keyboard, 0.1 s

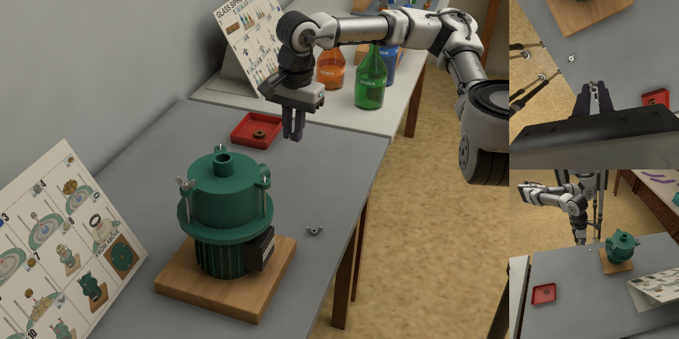R 73 626 1032, -1 100 0, -85 -1 52, 15. Base. Camera 845, -1 57 82, 100 1 0

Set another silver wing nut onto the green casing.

> a5 r19 s3 q9 x15
